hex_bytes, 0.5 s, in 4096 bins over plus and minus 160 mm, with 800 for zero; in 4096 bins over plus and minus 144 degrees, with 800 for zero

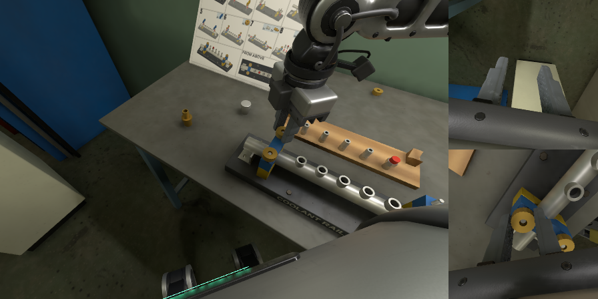R 121 280 255, 0 100 0, 29 0 -96, 26. L -413 171 134, -8 99 6, -62 0 -78, 37. Base. Head -17 54. Camera 387, 0 80 59, 100 0 0

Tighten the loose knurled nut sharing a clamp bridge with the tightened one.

7FE7FA8037FA7FE771A00800800800800800800A8C800800800800800
